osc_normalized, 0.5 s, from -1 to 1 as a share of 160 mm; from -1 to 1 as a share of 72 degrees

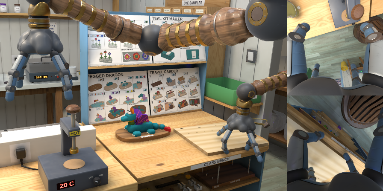R 265 -334 883, 3 -1 -100, 56 83 0, 100, tips 0 -60 179, 146 0 157, 0 60 179, -146 0 157. L 675 449 1258, 0 0 -100, 0 -100 0, 195, tips 0 110 179, 110 0 179, 0 -110 179, -110 0 179. Base. Camera -66 1056 1490, 51 -82 -26, -84 -54 4

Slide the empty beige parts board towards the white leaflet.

[0.150, -0.110, -0.012, 0.001, 0.002, 0.007, -0.02, 0.000, 0.000, 0.000, 0.000, 0.000, 0.000, 0.000, 0.000, 0.000, 0.000, 0.000, 0.000, 0.004, 0.000, -0.002, 0.000, 0.000, 0.000, -1.00, 0.000, 0.000, 0.000, 0.000, 0.000, 0.000, 0.000, 0.000, 0.000, 0.000, 0.000, 0.000, 0.000, 0.000, 0.000]
